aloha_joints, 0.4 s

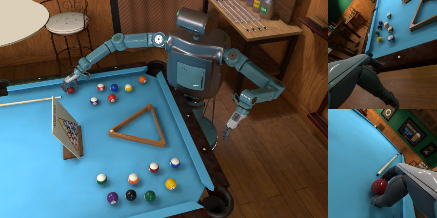R joints 44 79 -53 52 77 -22 23, 473 -767 789, 14 -11 -98, 75 -64 18, 55, tips 15 11 124, 21 81 125, 4 82 125. L joints 57 69 -32 108 75 -82 12, 502 376 929, -16 5 -99, -94 29 17, 96, tips 15 12 123, 21 -106 124, 4 -106 125. Torso joints 224. Base. Camera 1595 477 2063, -66 -31 -68, -43 90 1
[0.997, 1.211, -0.558, 1.883, 1.312, -1.434, 0.202, 1.00, 0.015, 0.012, 0.123, 0.021, -0.106, 0.124, 0.004, -0.106, 0.125, 0.762, 1.376, -0.918, 0.911, 1.350, -0.390, 0.396, 0.57, 0.015, 0.011, 0.124, 0.021, 0.081, 0.125, 0.004, 0.082, 0.125, 0.224, 0.000, 0.000, 0.000]

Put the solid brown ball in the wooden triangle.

[0.997, 1.211, -0.558, 1.883, 1.312, -1.434, 0.202, 1.00, 0.015, 0.012, 0.123, 0.021, -0.106, 0.124, 0.004, -0.106, 0.125, 0.761, 1.376, -0.918, 0.911, 1.350, -0.389, 0.397, 0.41, 0.015, 0.015, 0.124, 0.021, 0.077, 0.125, 0.004, 0.079, 0.125, 0.224, 0.000, 0.000, 0.000]
